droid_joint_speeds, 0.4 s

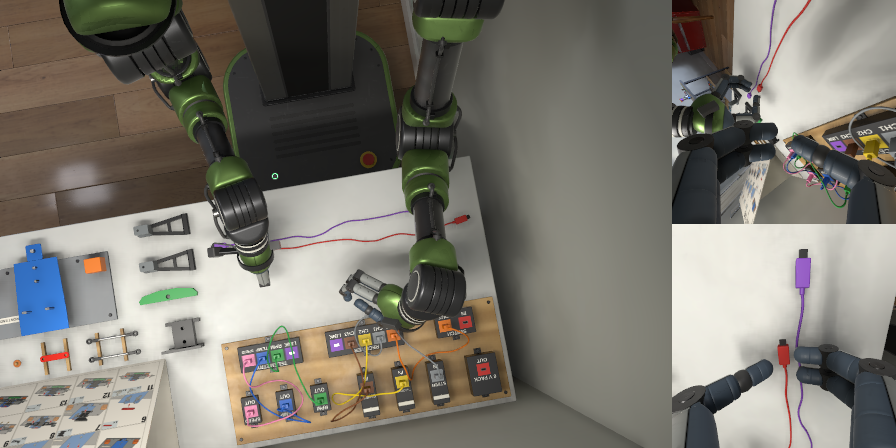R joints -17 -16 138 -11 -83 -166, 386 -151 21, 0 0 -100, -100 0 0, 21, tips 0 -19 129, 12 18 131, -12 19 131. L joints -12 18 112 14 -110 -116, 502 5 116, -26 -67 -69, 72 34 -60, 14, tips 0 16 130, 12 -15 131, -12 -15 131. Torso joints 546. Base. Camera 461 -22 1401, -7 2 -100, 18 98 0

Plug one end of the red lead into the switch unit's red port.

[0.02, 0.04, -0.11, -0.01, 0.06, 0.02, 0.84, 0.000, 0.000, 0.000, 0.000, 0.000, 0.000, 0.000, 0.000, 0.000, 0.00, 0.00, 0.00, 0.00, 0.00, 0.00, 0.89, 0.000, 0.000, 0.000, 0.000, 0.000, 0.000, 0.000, 0.000, 0.000, 0.000, 0.000, 0.000, 0.000]
